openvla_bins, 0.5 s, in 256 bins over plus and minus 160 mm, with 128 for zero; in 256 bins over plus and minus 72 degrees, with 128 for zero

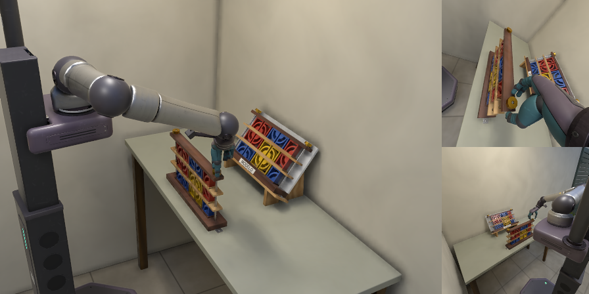R -12 73 1471, -3 89 45, -4 -45 89, 43, tips 15 18 124, 24 75 125, 6 76 125, -10 42 60, -21 39 55. Base. Camera 960, 4 -89 -45

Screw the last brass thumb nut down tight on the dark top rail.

128 127 129 132 34 80 113 128 129 128 128 128 128 128 128 128 128 128 130 127 128 131 128 128 128
